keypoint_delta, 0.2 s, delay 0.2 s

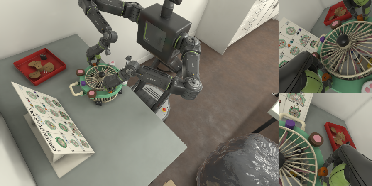R -188 832 838, 1 100 2, -99 1 -14, 8, tips 11 30 124, 15 61 125, 7 45 63, -10 42 57, -22 42 51. L -66 830 645, -1 100 0, 100 1 1, 5, tips 18 -36 123, 15 -66 125, 7 -45 63, -10 -43 56, -22 -42 51. Base. Camera 962, 9 79 60, 99 -12 0

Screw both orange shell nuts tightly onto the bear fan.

R499499499492500500509500502t500499500i500501500m500500500r499501499l500500500 L498499497497500500506500500t500501500i500500500m500500500r500499500l501501500 B500500500
